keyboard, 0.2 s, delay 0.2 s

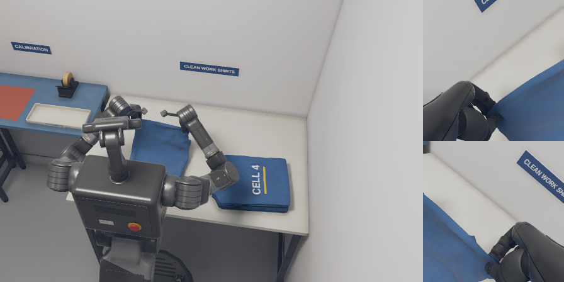R -76 1468 1329, -6 100 -4, 7 5 100, 3, tips 14 37 124, 16 55 125, 3 55 126, -13 48 122, -28 49 109. L -301 1468 1360, 5 100 -5, -20 -4 -98, 0, tips 17 -49 120, 21 -60 125, 4 -57 124, -13 -53 122, -28 -55 109. Base. Camera 2444, 3 76 65, 100 -4 0

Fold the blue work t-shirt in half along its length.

R> a4 r23 s27 i1 q3 l1 x3 L> a4 r22 s28 i1 e2 j1
